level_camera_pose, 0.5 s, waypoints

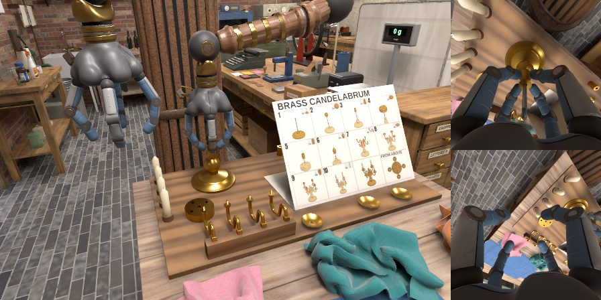R -236 226 580, 0 100 1, 96 0 28, 91, tips 0 -56 179, 56 0 179, 0 55 179, -55 0 179. L -59 370 796, 0 100 0, -14 0 99, 30, tips 0 25 178, 25 -1 178, 0 -25 178, -24 -1 178. Base. Camera 515, -2 44 90, 100 4 0
R441556395500600501596500528091t500500500i500500500m500500500r500500500 L485593449500600500486500599030t500500500i500500500m500500500r500500500 B500500500

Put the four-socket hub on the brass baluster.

R447564397500600501590500544092 L485592449500600500486500599037t500503500i504500501m500496500r496500500
